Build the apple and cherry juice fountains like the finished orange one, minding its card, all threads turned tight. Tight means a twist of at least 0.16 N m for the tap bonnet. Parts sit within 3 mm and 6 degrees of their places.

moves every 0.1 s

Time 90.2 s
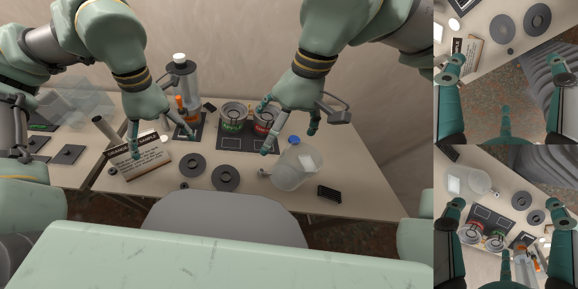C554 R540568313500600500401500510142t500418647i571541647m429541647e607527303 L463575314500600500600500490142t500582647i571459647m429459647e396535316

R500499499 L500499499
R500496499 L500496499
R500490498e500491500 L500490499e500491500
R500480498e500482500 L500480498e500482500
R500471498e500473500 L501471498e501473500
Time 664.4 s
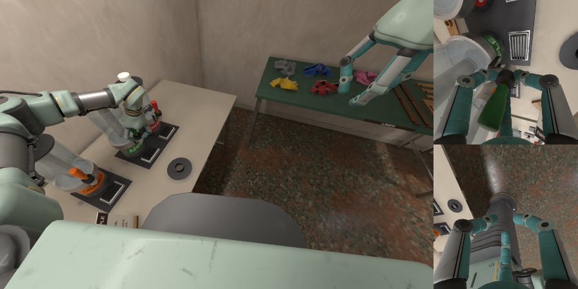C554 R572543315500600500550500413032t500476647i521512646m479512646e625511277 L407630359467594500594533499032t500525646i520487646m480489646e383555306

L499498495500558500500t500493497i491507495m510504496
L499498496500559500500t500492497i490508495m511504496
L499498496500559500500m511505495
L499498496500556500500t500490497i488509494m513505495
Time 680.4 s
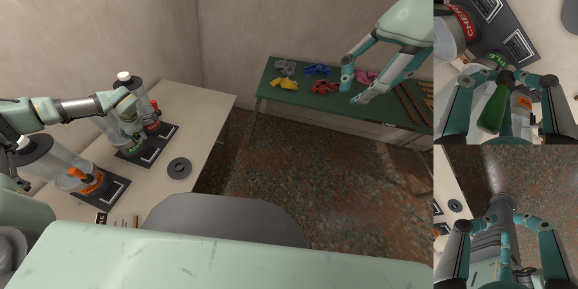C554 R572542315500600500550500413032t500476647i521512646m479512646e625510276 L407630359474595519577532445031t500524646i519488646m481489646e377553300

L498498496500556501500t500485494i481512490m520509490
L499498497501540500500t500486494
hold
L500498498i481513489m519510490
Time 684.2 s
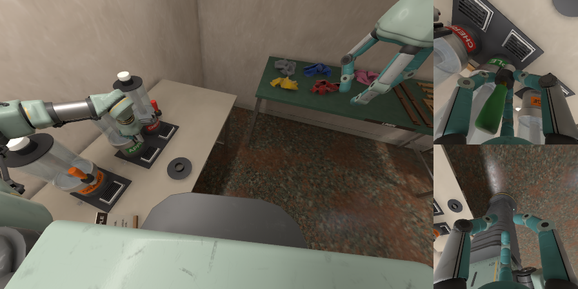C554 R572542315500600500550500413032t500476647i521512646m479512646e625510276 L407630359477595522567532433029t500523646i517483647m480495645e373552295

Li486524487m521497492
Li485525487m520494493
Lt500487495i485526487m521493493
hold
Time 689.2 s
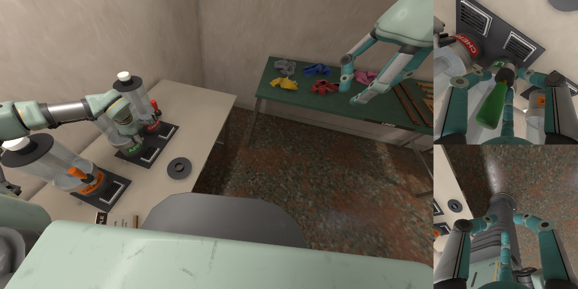C554 R572542315500600500550500413032t500476647i521512646m479512646e625511277 L407629359480595526559532426045t500531645i525477647m475493645e373552294

L501485499500466500500t500504501i506504500m493489502
L501480499500464500500m499496501
L502476500500468500500
L501474500500474499500i501501500
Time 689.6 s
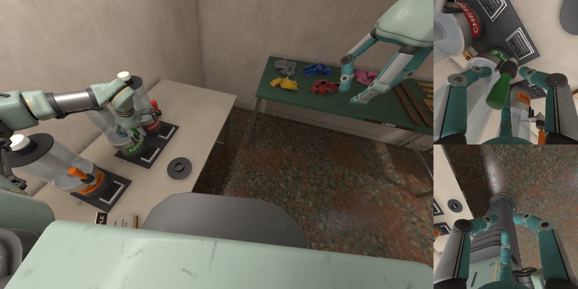C554 R572542315500600500550500413032t500476647i521512646m479512646e625510277 L407622359472595515585532458056t500535646i531481647m468483646e377550299

L500478499497484495500t500501500m501500500
L498482499495492489500
L497487499493498484500
L497489500493500482500
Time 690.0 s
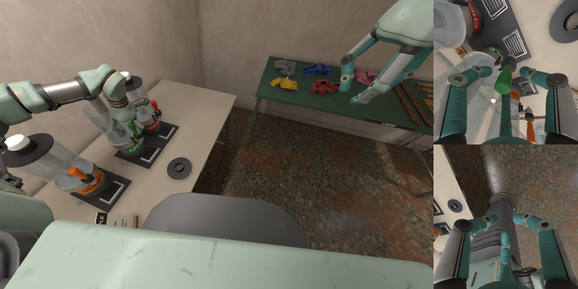C554 R572542315500600500550500413032t500476647i521512646m479512646e625510277 L407617359483598507592519466056t500536646i531482647m469482646e376548299

L498492500494501483500
L498491500495500485500
L499481500497500490500
L500470499498500494500
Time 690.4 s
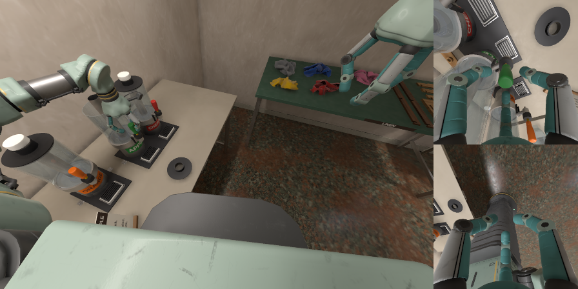C554 R573542315500600500550500413032t500476647i521512646m479512646e625511277 L407613359499600501594501465056t500536646i531482647m469482646e375548296

L501472499
hold
hold
hold
L500499499
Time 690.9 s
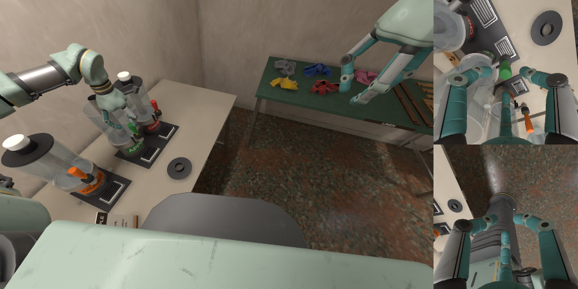C554 R573542315500600500550500413032t500476647i521512646m479512646e625511277 L407608359500600500594500465056t500536646i531482647m469482646e374545296

hold
L500491499t500501500m499499500
L501478499
L503462503
L505451509
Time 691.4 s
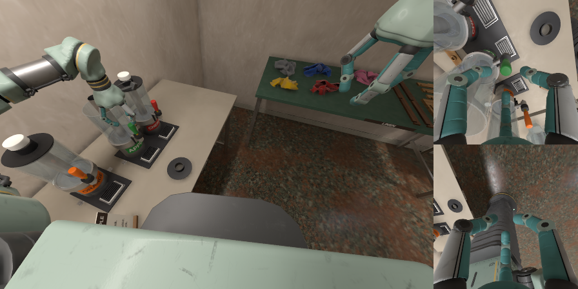C554 R573542315500600500550500413032t500476647i521512646m479512646e625510277 L407602360500600500594500465058t500537646i531482647m468482646e375543296

L509448520
L514451531499500500500
L517457537i501500500
L517464537
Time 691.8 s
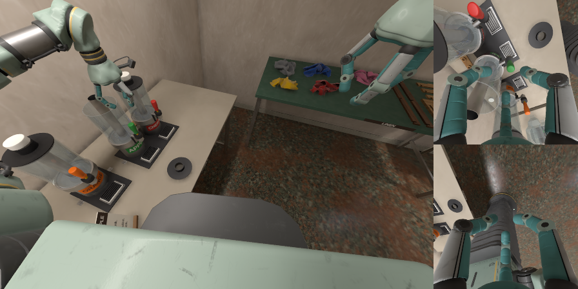C554 R573542315500600500550500413032t500476647i521512646m479512646e625510277 L410586369500600500594499465058t500537646i531482647m468482646e383534304

L513473528
L508484515
hold
hold
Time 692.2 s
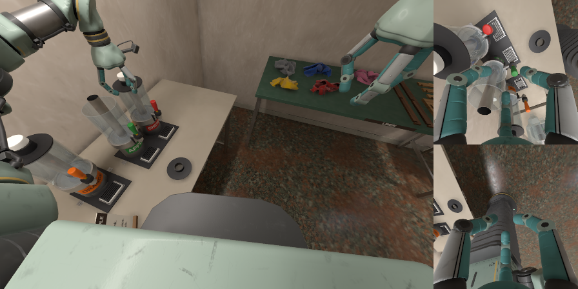C554 R572543315500600500550500413032t500476647i521512646m479512646e624510276 L414579376500600499594499465058t500537646i532482647m468482646e390529310

hold
hold
hold
hold
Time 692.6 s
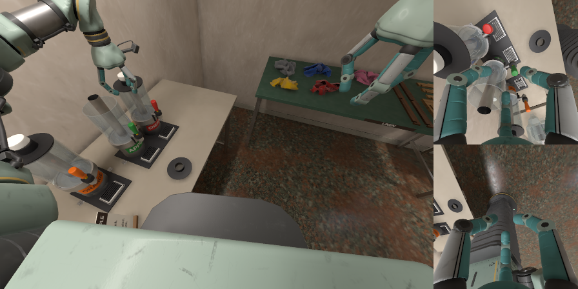C554 R573542315500600500550500413032t500476647i521512646m479512646e625510277 L414579376500600499594500465058t500537646i532482647m468482646e390529310

hold
L501499498
hold
hold
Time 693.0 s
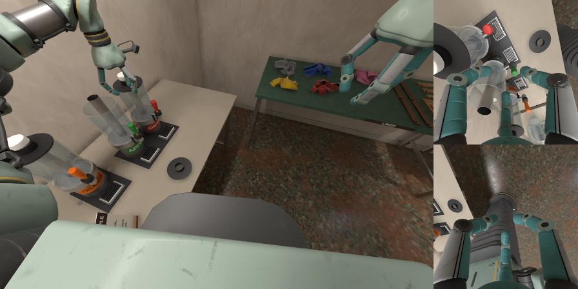C554 R572542315500600500550500413032t500476647i521512646m479512646e625510276 L414579376500600499594500465058t500537646i532482647m468482646e390529310

B503499500
B511497500
B523494500
B534492500
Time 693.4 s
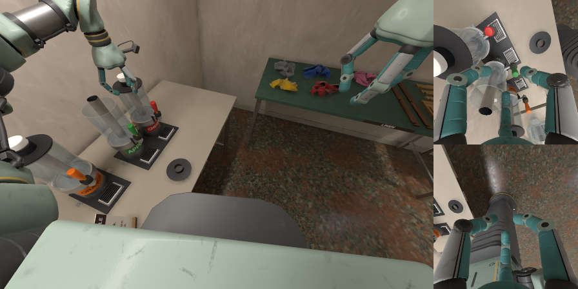C554 R573542316500600501550501413032t500476647i521512646m479512646e626511280 L414579377501600500594499465058t500537646i532482647m468482646e392530313

L504502506 B540491500
B541490500
B536491500
B527493500
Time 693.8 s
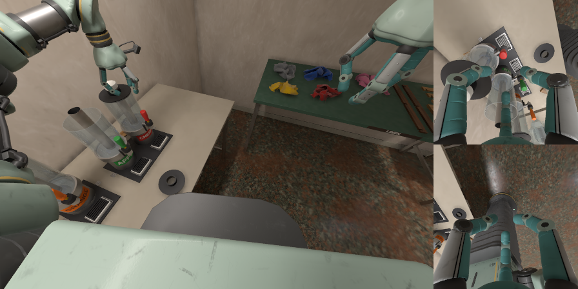C554 R572543316500600499550499413032t500476647i521512646m479512646e624510275 L414581376500600499594499465058t500537646i532482647m468482646e390530308

B514497500
hold
hold
hold
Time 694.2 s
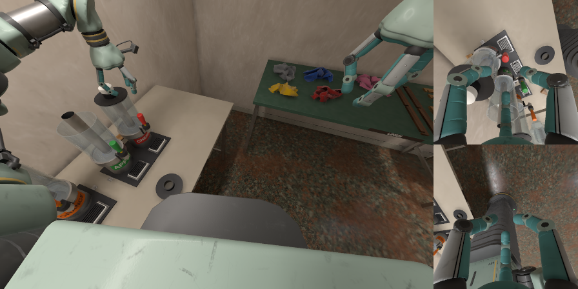C554 R572542313500600500550500413032t500476647i521512646m479512646e625510275 L413579375500600500594500465058t500537646i532482647m468482646e389529308

hold
hold
hold
hold
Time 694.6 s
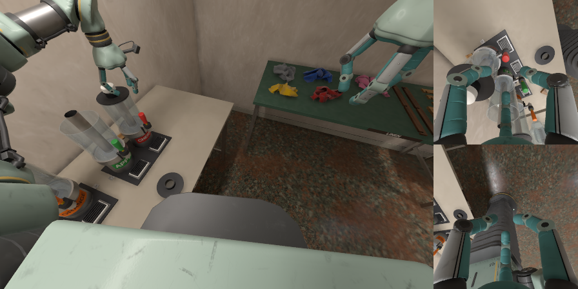C554 R573543316500600500550500413032t500476647i521512646m479512646e625511277 L414580377500600499594499465058t500537646i532482647m468482646e391530311

hold
hold
hold
hold
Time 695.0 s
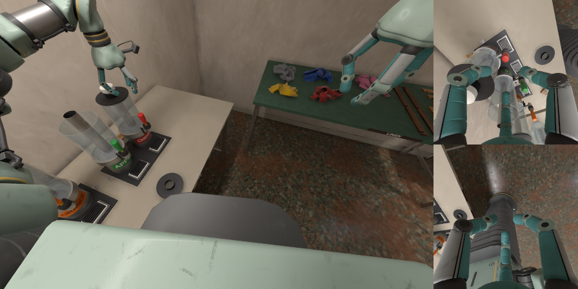C554 R572542315500600500550500413032t500476647i521512646m479512646e625510277 L414579376500600500594500465058t500537646i532482647m468482646e390529310

hold
R501500501 L501511500
L500523499
L499536497
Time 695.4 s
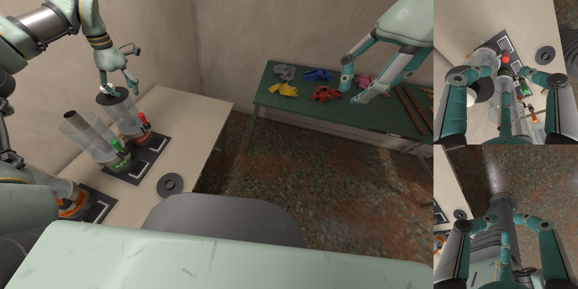C554 R573543315500600500550500413032t500476647i521512646m479512646e625510276 L414583376500600499594500465058t500537646i532482647m468482646e390531310

L498543497
L498547497
L498548498501499500500
L499542498
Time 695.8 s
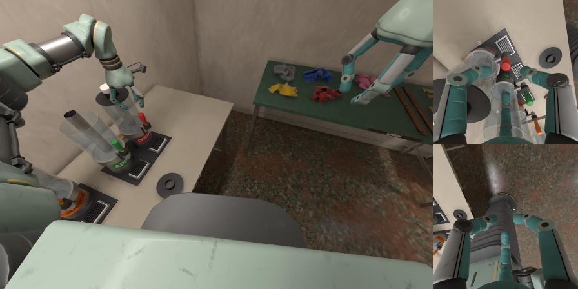C554 R573542315500600500550500413032t500476647i521512646m479512646e625510277 L413598376500600499594500465058t500537646i532482647m468482646e388540310

L499534499
L500520499
L500509498
hold
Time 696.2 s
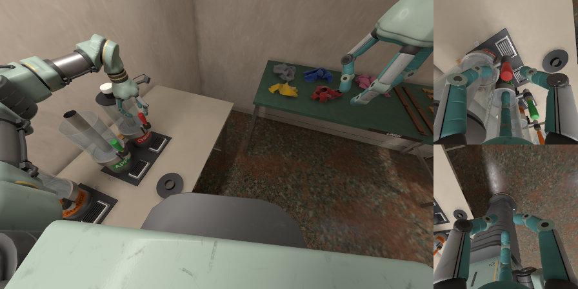C554 R573542315500600500550500413032t500476647i521512646m479512646e625510276 L413608376500600500594500466058t500537646i532482647m468482646e387545310

hold
hold
hold
hold
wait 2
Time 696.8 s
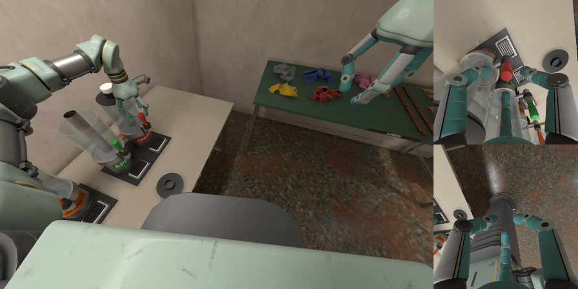C554 R573542315500600500550500413032t500476647i521512646m479512646e625510276 L413608376500600500594500466058t500537646i532482647m468482646e387545310

hold
L500498498
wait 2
L502513498500500501500
L503525498500500502500
L504526497502501506500
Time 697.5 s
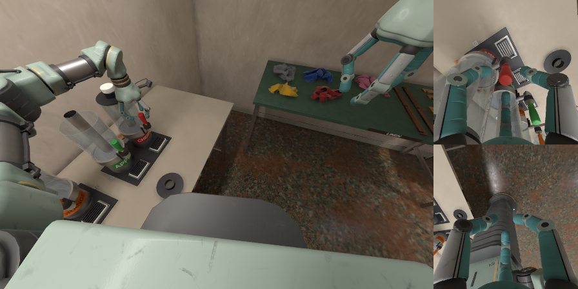C554 R573542315500600500550500413032t500476647i521512646m479512646e625510277 L413613376499600500594501466058t500537646i532482647m468482646e387547310

L503515498504500510500
L503507498506500514500
L503505498507500516500
L504506497507500518500
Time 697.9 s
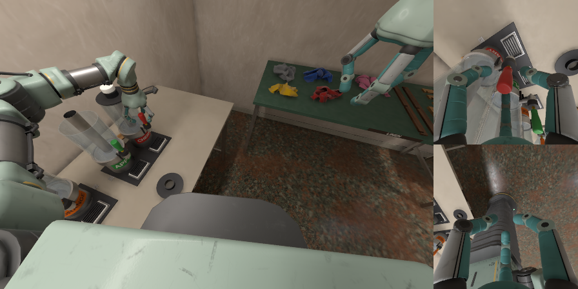C554 R573542315500600500550500413032t500476647i521512646m479512646e625510276 L413617376483598506592518466058t500537646i532482647m468482646e388548311

L504510497506499517500
L503515498504493513500
L501520499502485507500
L500522500501475502500
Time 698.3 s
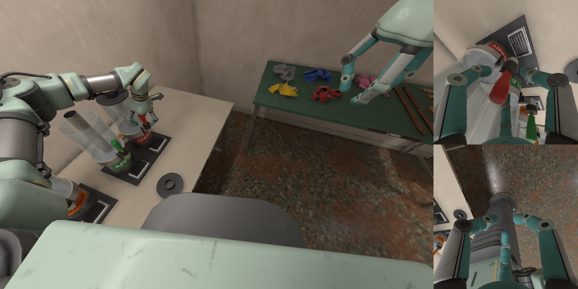C554 R573542315500600500550500413032t500476647i521512646m479512646e625510277 L414621376469595509591532473058t500537646i532482647m468482646e392549314

L500521500500468500500
L500517500500465500500
L500513500500465500500
L500508500500472500500
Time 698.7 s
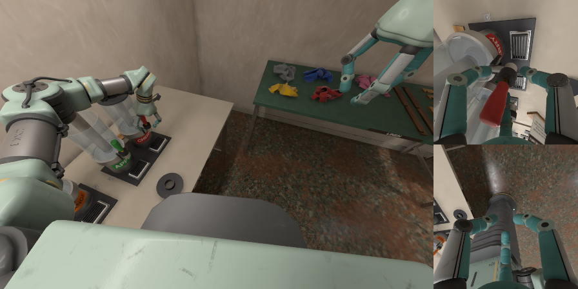C554 R573542315500600500550500413032t500476647i521512646m479512646e625510276 L414629376468595495593533514058t500537646i532482647m468482646e398554318

L500504500500480500500
L500501499500489500500
hold
hold
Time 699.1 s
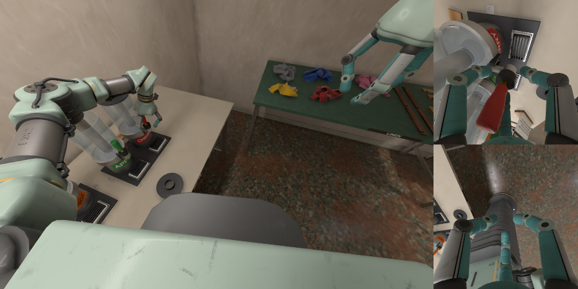C554 R572542315500600500550500413032t500476647i521512646m479512646e625510276 L414630376469595490591533527058t500537646i532482647m468482646e401556320

Li500499500
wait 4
Li500499500
L499498498
Li500498500
hold
hold
L499499499501496500500t500496500i496502500m504502500
L499499499501494500500
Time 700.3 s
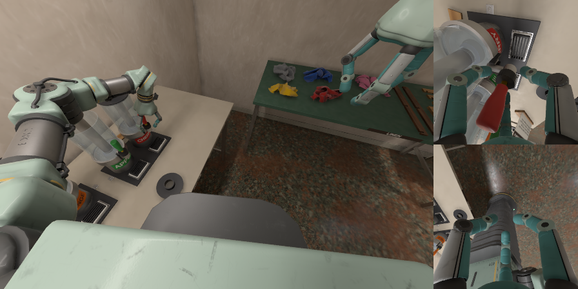C554 R572542315500600500550500413032t500476647i521512646m479512646e625510276 L414629376469595490590533527056t500536646i531483647m468482646e401556320

Lt500496500i496502500m504502500
Lt500496500i496502500m504502500
Lt500496500i496502500m504502500
Lt500496500i496502500m504502500
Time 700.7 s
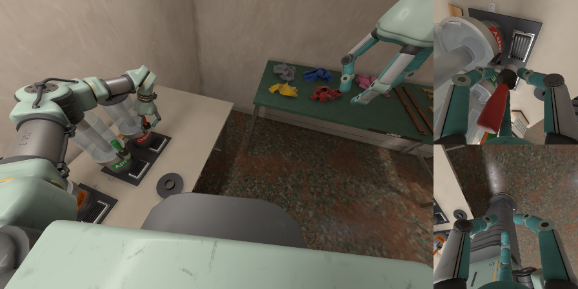C554 R573542315500600500550500413032t500476647i521512646m479512646e625510276 L413630376469595489589532532046t500531646i527485647m473484646e401556320

L500499499500501500500t500496500i496502500m504502500
L500499498500505500500t500496500i496502500m504502500
L500499498500520500500t500496500i496502500m504502500
L500499497500536500500t500501500i496502500m504502500e485500490
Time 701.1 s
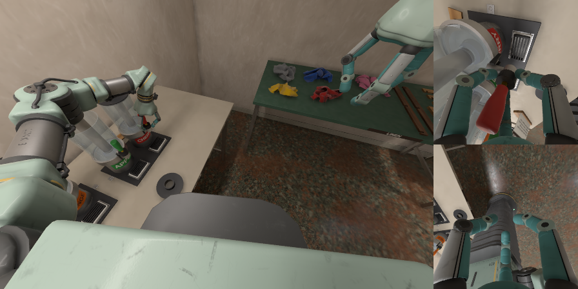C554 R572542315500600500550500413032t500476647i521512646m479512646e625510276 L413630376469595491591532525036t500527647i521488647m478487646e400556320

L499498496500550500500i496502500m504502500
L499498495500556500500i498501500m504502500
L499498495500558500500t500495499i496503498m503502499
L500499496500559500500t500488497i489508494m510506495
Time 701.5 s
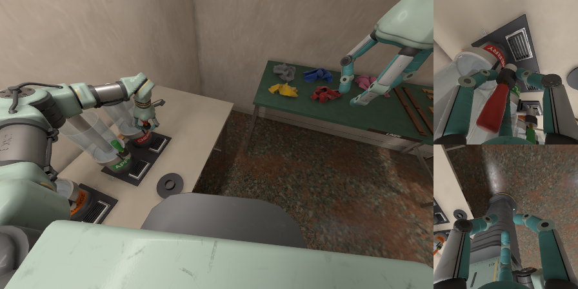C554 R573543315500600500550500413032t500476647i521512646m479512646e625511276 L413630376469595511589533468033t500528647i519486647m482489646e392555313

L500499496500559500500t500484494i483514490m515509491
L499499496500556500500t500484494i482515489m518508490
L499498497501540500500t500485494i482519488m519506491
Li484520488m520503491
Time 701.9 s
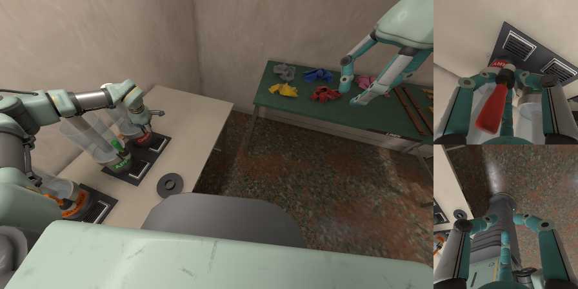C554 R573543315500600500550500413032t500476647i521512646m479512646e625511277 L413630375481595526556532424029t500525646i516483646m481494645e382554306

Li485522488m520502491
L501498498500502500500i486522488m520501492
hold
Li486524488m520501492
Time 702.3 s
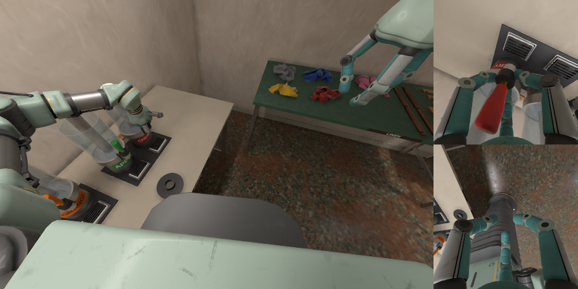C554 R573543315500600500550500413032t500476647i521512646m479512646e625511276 L413630375484595528548532418029t500525646i516483646m482493645e382554304

hold
Lt500493497i491511494m510502496
L501498498501499501500t500499500i500499500m499503500
L501498498501497501500t500501500i501499500m497502500
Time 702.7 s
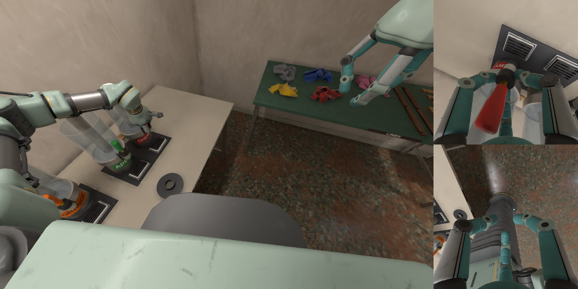C554 R573543315500600500550500413032t500476647i521512646m479512646e625511276 L413630375484595528548532419031t500526646i516483647m482491645e382554304

L501498498500495501500t500502500i503499500m497500500
L501497499500492500500t500504500i503499500m497500500
L501497499500490500500t500508500i510498500m492495500
L501495500500484500500t500508500i512498499m490493500
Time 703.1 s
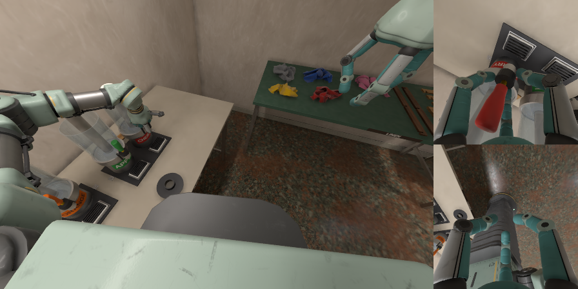C554 R573543315500600500550500413032t500476647i521512646m479512646e625511277 L413630375481595527555533423040t500530646i521481647m477490646e383554306

L501492500500477500500i510500500m492493501
L501487500500469500500i506501500
L502482500500465500500
L502478500500466500500i501501500m499499500
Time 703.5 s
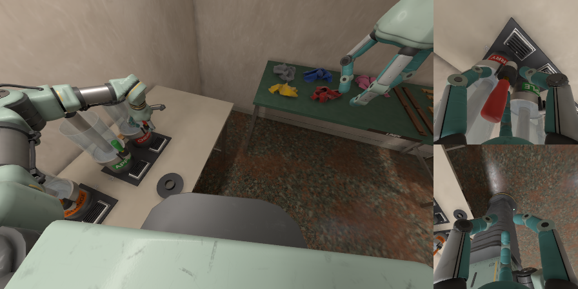C554 R573543315500600500550500413032t500476647i521512646m479512646e625511277 L413627375474595519576532444055t500536646i531481647m470483646e387552310

L502475500500471500500m499499500
L500475500499479497500
L499479500497489492500
L497484499495495486500
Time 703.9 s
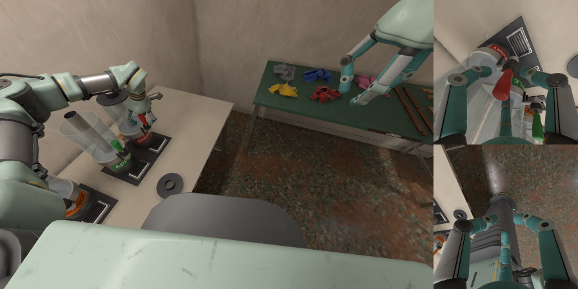C554 R572543315500600500550500413032t500476647i521512646m479512646e625511276 L413619376473596511590529467056t500536646i531482647m469482646e389549312

L497488499494499483500
L497490500494500482500
L498493500494501484500
L498487500495500487500
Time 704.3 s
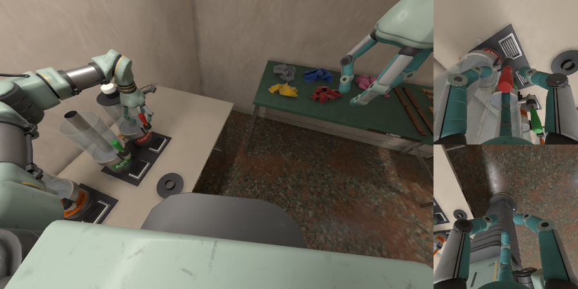C554 R573543315500600500550500413032t500476647i521512646m479512646e625511277 L413616376490599504594511466056t500536646i531482647m469482646e387549310

L499475499497500492500
L500470499
L501477498
hold
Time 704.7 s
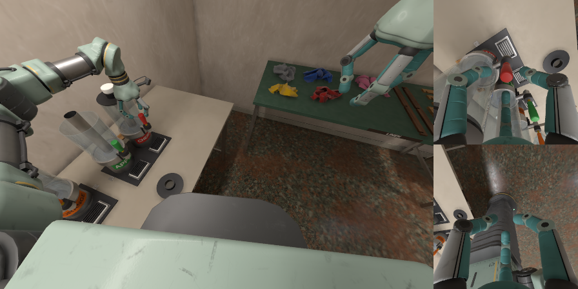C554 R573543315500600500550500413032t500476647i521512646m479512646e625511276 L413609376500600501594500466056t500536646i531482647m469482646e386545309

hold
hold
L500499499
L500496498t500505500i504498500m496497500
L503484496500498500500t500510500i509495500m491495500
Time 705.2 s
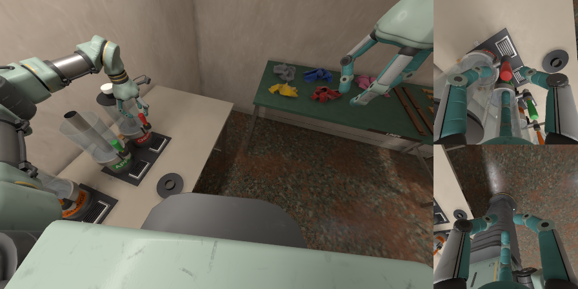C554 R573543315500600500550500413032t500476647i521512646m479512646e625511276 L413608376500600500594501466058t500537646i532481647m468482646e387545309

L508473492500495500500m492495500
L521476482500491500500
L534491471499487500500
L543510464499483500500i501500500
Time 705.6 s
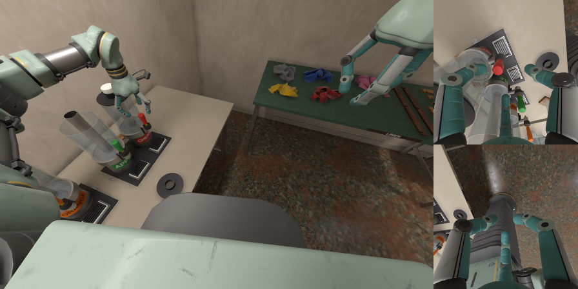C554 R573543315500600500550500413032t500476647i521512646m479512646e625511277 L419602371500600500597501474075t500545646i539477647m461477646e385542308

L546524463499481500500
L546532463500479499500
L546535463500478499500
L545536463500477499500e507531506
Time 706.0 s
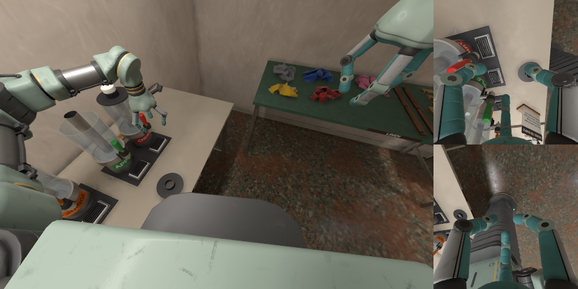C554 R573543315500600500550500413032t500476647i521512646m479512646e625511277 L434611359500600500600500498076t500546646i540477647m460477646e385549308

L543537464500477500500e511534508
L538544467499477500500
L532550473499478500500
L523558480500480499500
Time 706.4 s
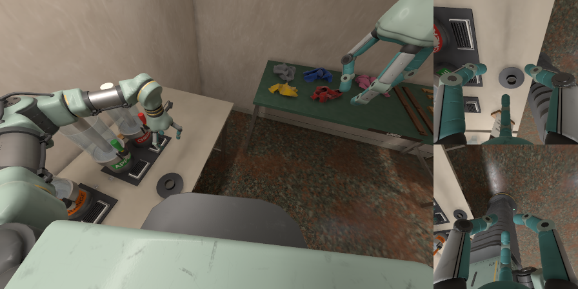C554 R573542315500600500550500413032t500476647i521512646m479512646e625510277 L446623349499600499598501521076t500546646i540477647m460477646e389560311

L516562486500482499500
L509558491500486499500
L505550495500489500500
L501532497
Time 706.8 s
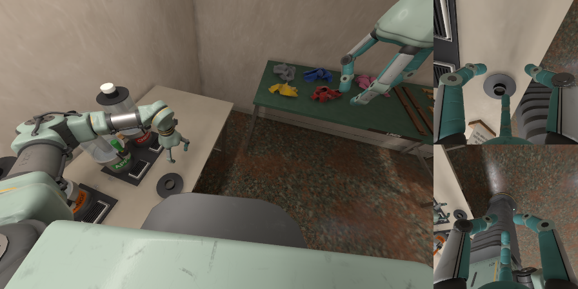C554 R573543315500600500550500413032t500476647i521512646m479512646e625511277 L452644345500600499592500540076t500546646i540477647m460477646e392573310

hold
L500503499
hold
L500499499
hold
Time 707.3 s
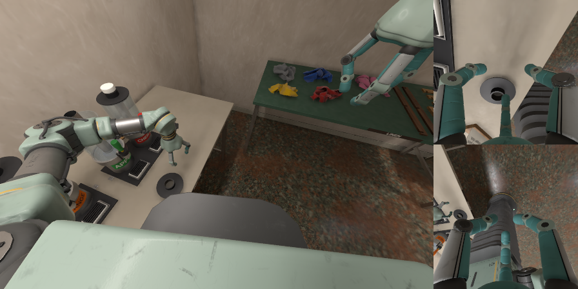C554 R573542315500600500550500413032t500476647i521512646m479512646e625511277 L452650344500600499590500544076t500546646i540477647m460477646e393576310

B496501500
B484504500
B469508501
B457512501
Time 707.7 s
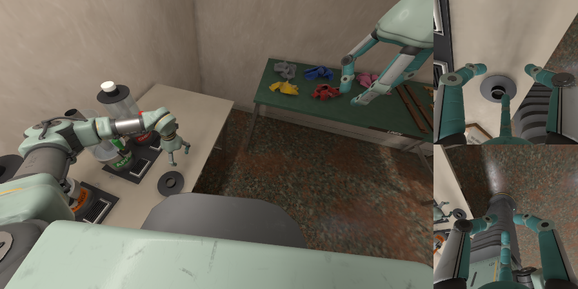C555 R572543314499600499550499413032t500476647i521512646m479512646e623510272 L452651342500600498590501544076t500546646i540477647m460477646e391576306

B452513502
B455512501
B467508501
B485504500
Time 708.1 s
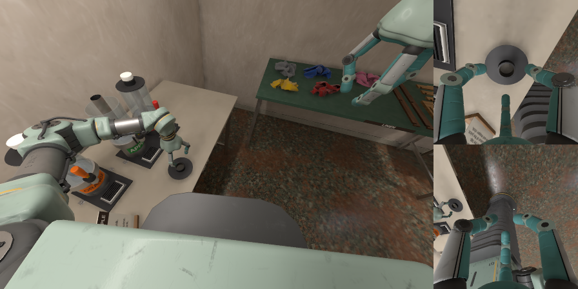C553 R573541315500600501550501413032t500476647i521512646m479512646e627511281 L453649346500600500590499543076t500546646i540477647m460477646e394576314

hold
hold
hold
hold
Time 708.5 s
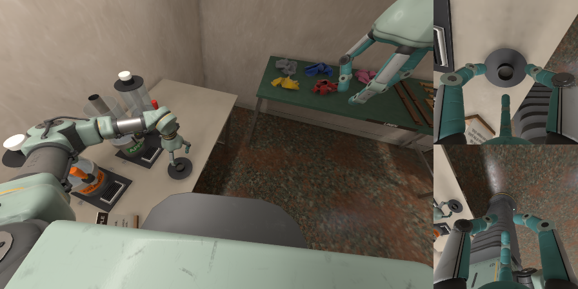C554 R573544316499600499550499413032t500476647i521512646m479512646e623511275 L452651344500600498590501543076t500546646i540477647m460477646e392576308

hold
hold
hold
hold
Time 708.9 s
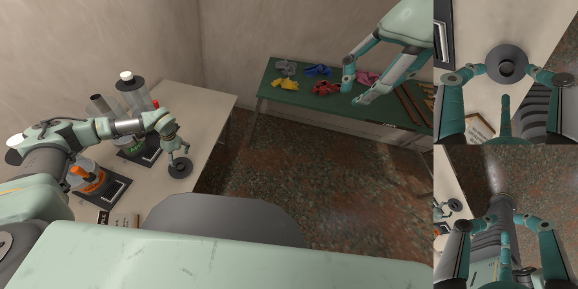C554 R573542315500600501550501413032t500476647i521512646m479512646e625511278 L452650345500600500590500544076t500546646i540477647m460477646e393576311

hold
hold
hold
hold
